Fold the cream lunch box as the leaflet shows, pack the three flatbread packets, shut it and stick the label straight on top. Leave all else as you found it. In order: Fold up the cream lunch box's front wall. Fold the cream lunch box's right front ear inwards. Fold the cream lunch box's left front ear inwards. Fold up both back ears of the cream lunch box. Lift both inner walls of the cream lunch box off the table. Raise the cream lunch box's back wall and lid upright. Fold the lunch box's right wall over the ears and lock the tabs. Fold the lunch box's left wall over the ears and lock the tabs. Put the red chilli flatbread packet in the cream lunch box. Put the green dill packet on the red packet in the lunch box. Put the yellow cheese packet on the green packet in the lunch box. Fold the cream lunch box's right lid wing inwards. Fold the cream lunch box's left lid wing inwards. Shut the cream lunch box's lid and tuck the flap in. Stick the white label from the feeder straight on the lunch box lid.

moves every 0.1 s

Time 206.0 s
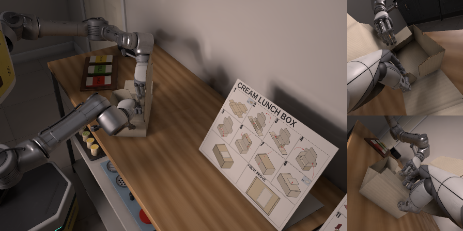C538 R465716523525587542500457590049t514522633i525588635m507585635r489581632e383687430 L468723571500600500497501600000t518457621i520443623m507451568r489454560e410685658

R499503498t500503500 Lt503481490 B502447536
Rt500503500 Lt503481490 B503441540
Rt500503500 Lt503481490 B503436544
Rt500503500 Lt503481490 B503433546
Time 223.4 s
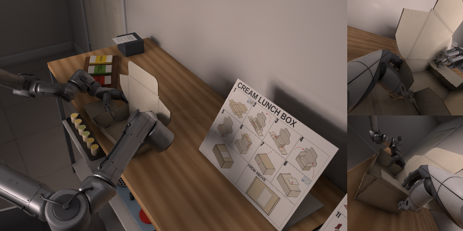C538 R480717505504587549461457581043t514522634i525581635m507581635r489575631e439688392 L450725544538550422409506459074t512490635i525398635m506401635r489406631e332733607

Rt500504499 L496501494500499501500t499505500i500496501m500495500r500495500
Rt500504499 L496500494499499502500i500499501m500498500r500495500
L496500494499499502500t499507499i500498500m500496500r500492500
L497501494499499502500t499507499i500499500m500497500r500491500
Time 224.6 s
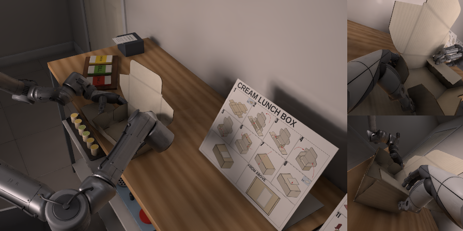C538 R480717505504587549460457581043t514522634i525581635m507581635r489575631e439688392 L447726540539550423411500455104t508517630i525373627m506379631r489381628e331738602

L500499500t499512495i500485487m500489492r500491494
Lt499511495i500487485m500489492r500492494
Lt499512492i500489485m500489491r500492494
Lt499512490i500494492m500489490r500491492
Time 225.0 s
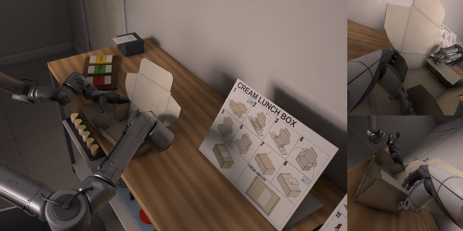C538 R480717505504587549460457581043t514522634i525581635m507582635r489575631e439688392 L448726539539550423411500455104t507528625i525356609m507366621r489370620e332737602

Lt499512489i500499499m500490490r500489491
Lt499510491i500502504r500492493
Li500502503r500492493
L500500501r500495495
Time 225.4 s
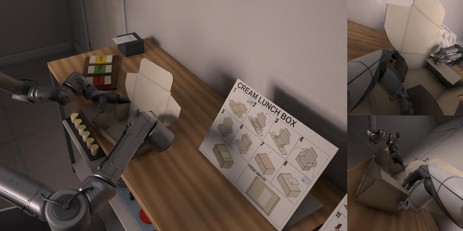C538 R480717505504587549460457581043t514522634i525581635m507581635r489575631e439688392 L448726539539550423411500455104t506539615i525357611m507357612r489359610e332737602

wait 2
L499500500
hold
L497497503501502501500t500499500i500503503m500503503r500503503
L490491512504506502500t500499501i500501501m500501501r500505505
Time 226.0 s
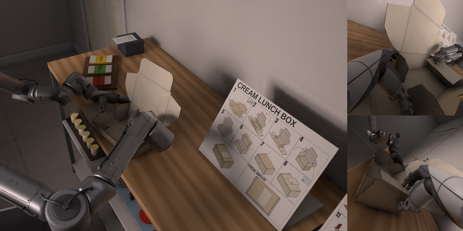C538 R480717505504587549460457581043t514522634i525581635m507582635r489575631e439688392 L447726540538551423410500456104t506539615i525358612m507358613r489357609e331736603

L484486519507509503500t499491506i500505503m500503501
L482484521509511503500t500498501i500502502m500502502r500501501
L483486517510511504500t500496502i500505505m500505505r500503503
L484489510510512505500t500497504i500506507m500508508r500506505
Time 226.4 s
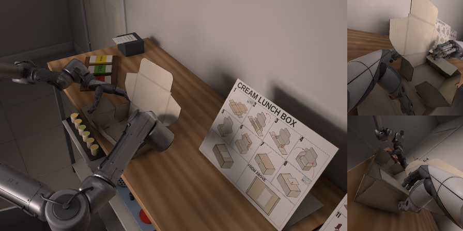C538 R480717505504587549460457581043t514522634i525581635m507581635r489575631e439688392 L440721548525561425405500469104t506535618i524362616m507361616r489361613e329719619

L484492504511513505500t501491508i501510509m500510509r500509508
L485493499512513505500t501488507i501511509m500511509r500511509
L485495497512513505500t501489505i501512508m500511508r500511508
L486496496512513506500t499493504i500504501m500501499r500505504
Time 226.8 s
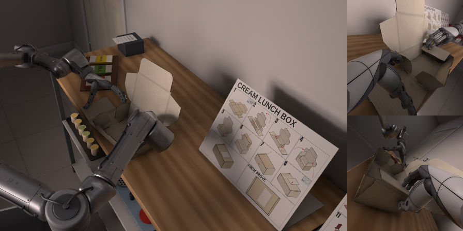C538 R480717505504587549460457581043t514522634i525581635m506581635r489575631e439688392 L433719548507574433401497486104t507523626i525374626m507374627r489374623e332703627

L486495496512513506500t498484507i500509503m500503499r500502502
L485495496513513506500t498470508i499515504m500506500r500501501
L485496496513513505500t499510495i500498501m500501503r500502501
L486497496512513505500t498515493i500495500m500500503
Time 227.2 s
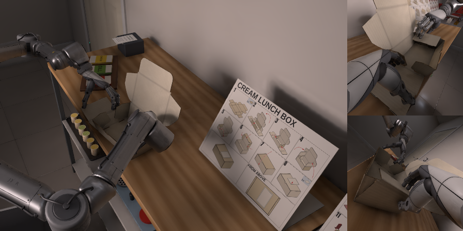C538 R480717505504587549460457581043t514522634i525581635m506581635r489575631e439688392 L426718547489585448401489503104t510504634i524386630m506379628r489377625e338691630

L487500496510511505500t498516493i501493499m500499502
L491506497507508504500t500503498e511489499
L494513498505505502500t500498501i500502501
L497517499t499484505i500510504m500506502
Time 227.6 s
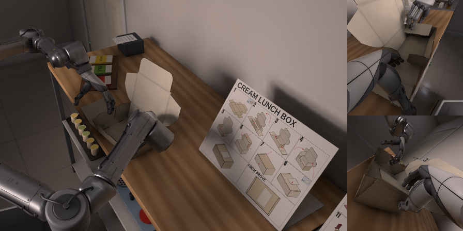C538 R480717505504587549460457581043t514522634i525581635m507581635r489575631e439688392 L422721546479589460402483514104t508520627i525379629m506378630r489377626e342686630

L499519499t500501500i500499500m500499500
L500516500t500502499i500497499m500499500
R500504500 L499511500
R500502500 L499507500500500501500
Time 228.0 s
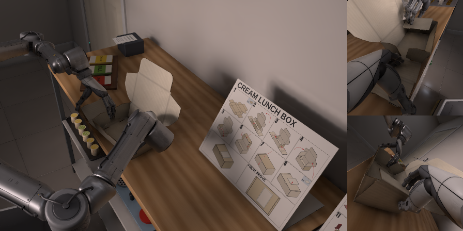C538 R480717505504587549460457581043t514522634i525581635m506581635r489575631e439688392 L422726546480590461402484514104t508519628i525379630m506378630r491377625e341690629

R500501501 Lr497500501
R500501501
hold
Lr495499501
hold
L500504501r494499501
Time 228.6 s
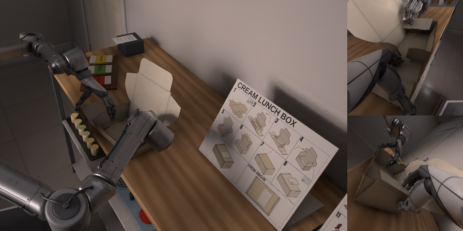C538 R480717505504588548460457581043t514522634i525581635m506581635r489575631e439688392 L422727546481590461402486514104t508519628i525378630m507378630r491379626e341690629

L504505505499502504500r494498501
L509505509499504504500r493498501
L511505512499504503500
L511505512500503503500r492496500
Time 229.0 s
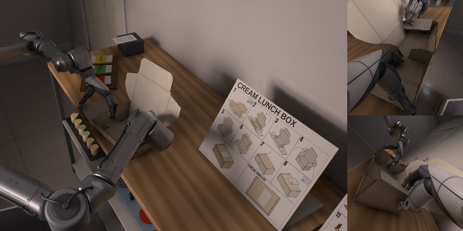C538 R480717505504588548460457581043t514522634i525581635m506581636r489575631e439688392 L425726549479590461403486519104t508519628i525378630m507378630r492381627e342689629

L511505512500503504500r491495499
L512505512500503504500r491495499
L512505512500502503500r490494499
R500501500499500500500 L512505511500502503500r489496499
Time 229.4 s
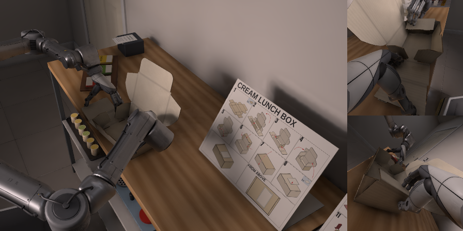C538 R480717505504588548460457581043t514522634i525581635m506581635r489575631e439688392 L430727554477590463404486524104t508520628i525378630m507378630r492378626e344687629

L512505511500502504500
L513505511500503504500r488497499
Rt500505500 L513504509500503503500r493500500
Rt500505500 L513504509500503503500
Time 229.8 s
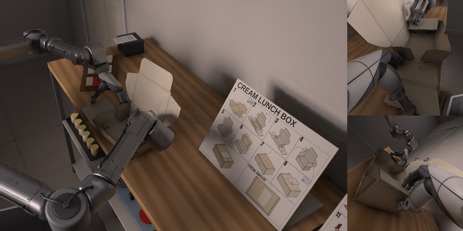C538 R480717505504588548460457581043t514522634i525581635m506581635r489575631e439687392 L435727558475590464406485529104t508520628i525378630m507378630r487376625e347687628

Rt500505499 L512504509501503503500r494500501
Rt500505499 L511504508501502503500
Rt500505499 Lr495500501
Rt500505499
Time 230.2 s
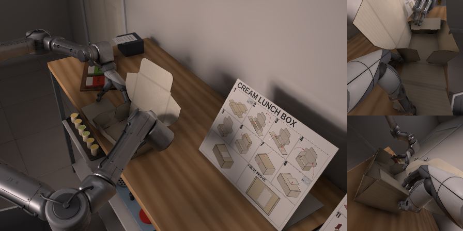C538 R480717505504588548460458581043t514522634i525581635m506581636r489575631e439687392 L439727560473590465407485533104t508520628i525378630m507378630r488378626e351686627

Rt500505499
hold
L499502501
L499496501
L497491500r495498499
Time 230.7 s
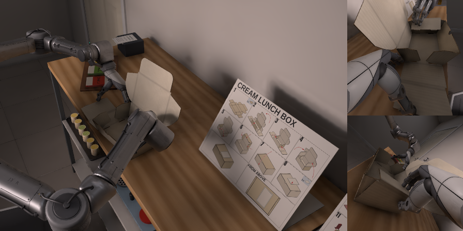C538 R480717505504588548460457581043t514522634i525581635m506581635r489575631e439687392 L439726561472590465407484532104t508520628i525378630m507378630r484376626e351686627

L491491495500498502500
Rt500505500 L484494491r504501500
Rt500504500 L480497489500498500500r505501500
Rt500505499 L479499488500497500500
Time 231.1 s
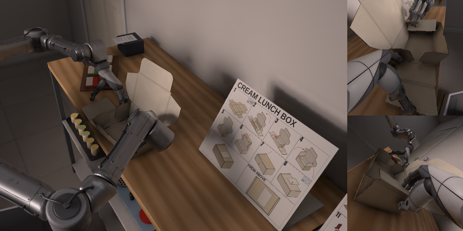C538 R480717505504588548460457581043t514522634i525581635m506581635r489575631e439687392 L433724557473590465406483530104t508519628i525378630m507378630r487377626e348685628

Rt500505499 L478500487r502501500
Rt500505499 L480501488499498501500
Rt499505499 L485503492
Rt499505499 L491506495500499500500
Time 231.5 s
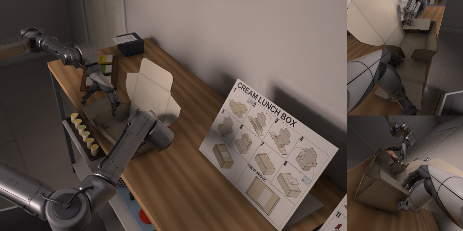C538 R480717505504588548460458581043t514522634i525581635m506581635r489575631e439687392 L426725553473589464405483527104t508519628i525378630m507378630r488378626e343685630

Rt499505499 L496509497
R500501500501500501500t500503500i500498500m500498500 L498509499
R500499499504499504500t500501500i500499500m500499500 L498508499
R501498499506497506500t500499500i500501500m500501500r500501500
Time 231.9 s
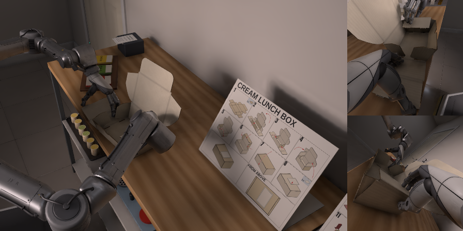C538 R480716505500586551461453579044t514521634i525581635m506580636r489575631e439689393 L426727553476590464405485526104t508520628i525378630m507378630r491378625e342687630

R501497499507497507500m500502500
R501496499507497508500t500501500m500501500
R501496499507497508500 Lr497499501
R501496499507496508500t500499500i500502500m500503500r500503500
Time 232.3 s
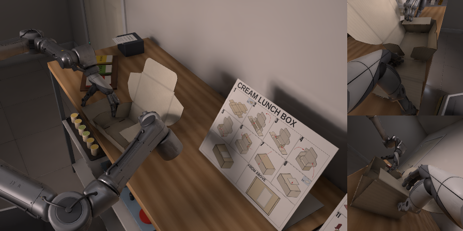C538 R480714505488580559463441572048t513518634i525583635m506582636r489576632e438694396 L426727553477590464404486526104t508520628i525378630m507378630r491378625e341687630

R500496499507497507500t499495500i500507500m500506500r500508500 Lt500499500r496499501
R500496500507497507500t500499500i500504500m500503500r500505500 Lr496499501
R501497499507497508500t499497500i500506500m500504500r500508500
R502497498506496508500i500503500m500501500r500506500 Lr496499501
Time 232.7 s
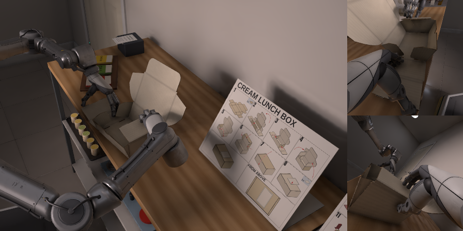C538 R480713504477571566467430564058t513514634i525589635m506587636r489585632e438698399 L426726553477590464404486526104t508519628i525378630m507378630r490378626e341687630

R504496496505495507500t499495500i500506500m500505500r500509500 Lr496499501
R507494493503494505500t500498499i500501500m500502500r500504500 Lr495498501
R511491489500494504500t499496499i500503500m500505500r500505500
R512487487496494502500t500498500i500501500
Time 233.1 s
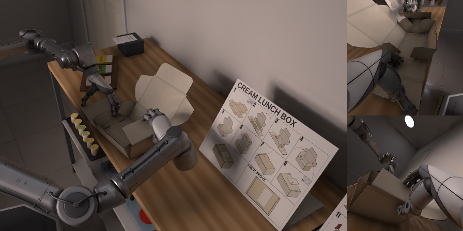C538 R483710501466567566468426559066t512510633i525593635m506591636r489592632e440697405 L426726553477590464404486526104t508519628i525378630m507378630r489378627e341687630

R511479487493496499500t499495500i500505500m500506500r500506500 L499506499r495498500
R507473489490499496500t500499501i500501500m500501500r500502500e509469497
R502472493488501494500t499497500i500504500m500504500r500504500
R495475498486503493500i500502500m500502500r500502500
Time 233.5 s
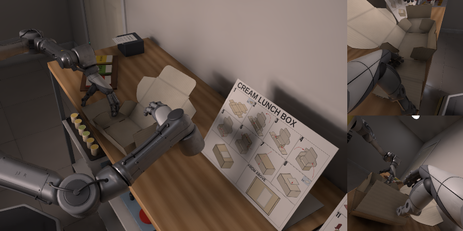C538 R486700497470578555463438569073t511506634i525596635m506595636r489596632e444686405 L426726552477590464404486526104t508519628i525378630m507378630r489378627e341687630

R487480502485504493500t499495500i500505500m500505500r500505500 Lr495497499
R482483505484505492500t500498500i500502500m500502500r500502500 Lr494497499
R480486507484506492500t499495500i500505500m500505500r500505500
R479488510484506492500t500498500i500502500m500503500r500502500
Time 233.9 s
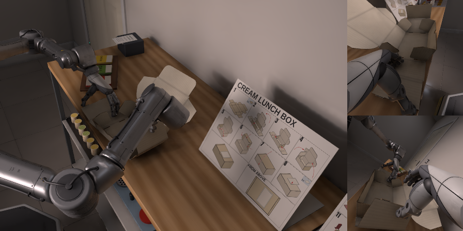C538 R479694498483592536463460584083t511502634i525601636m506600636r489601632e444675398 L425726552477590464405486526104t508519628i525378630m507378630r489378626e341687630

R477492513484507493500t499495500i500505500m500505500r500505500e501470495
R474498518484508494500t499493500i500507500m500507500r500507500e502472500
R470506525484509494500t499493500i500507500m500507500r500508500
R466513531485509495500
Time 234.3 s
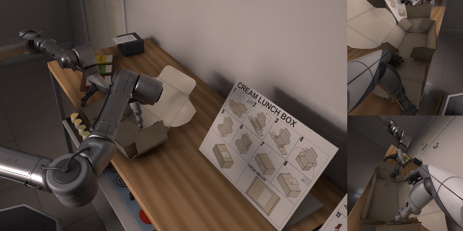C538 R468695506495599514471485595098t509494634i525609635m506608636r489609632e444664398 L425726552477590464405486526104t508519628i525378630m507378630r489378626e342688630

R464518535485510495500
R469517531488509496500
R482509518494505498500 Lr494497500
hold
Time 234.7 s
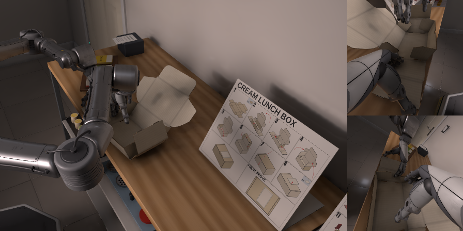C538 R458700516500600500481500598100t509493634i525609635m506609636r489610632e447660407 L425726553477590464405486527104t508519628i525378630m507378630r489378626e342688630

hold
hold
hold
hold
R500501499
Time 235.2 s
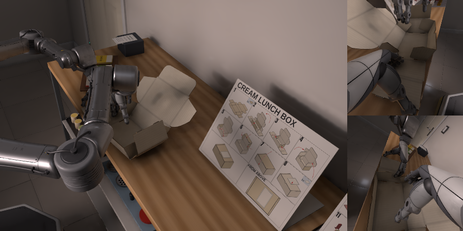C538 R458700516500600500481500598100t509493634i525609635m506609636r489610632e447660407 L425726552477590464405486527104t508519628i525378630m507378630r489378626e342688630

Lr494496500
hold
hold
R500520499 Lr494496499
R501541499
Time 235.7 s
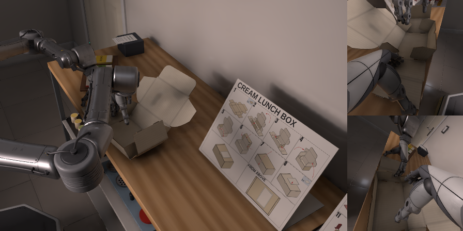C538 R458703516500600500481500598100t509493634i525609635m506609636r489610632e447662406 L425726552477590464405486526104t508519628i525378630m507378630r489377627e342688630

R501552498499500500500
R501550498
R499542499e498520499
R499533499
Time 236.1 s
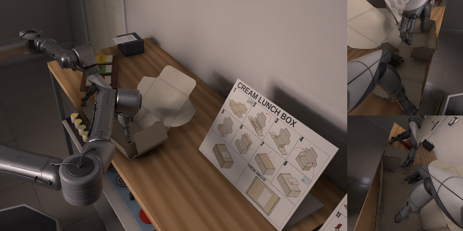C538 R458724515499600499481501598100t509493634i525609635m506609636r489610632e447673406 L425726552477590464405486526104t508519628i525378630m507378630r489378626e341687630

R500526499 Lr494496499
R500522499 L499504500
R500513499m500501500 L497492504r494496499
L496481509499499504500t500502499i500499499m500498499r494496498
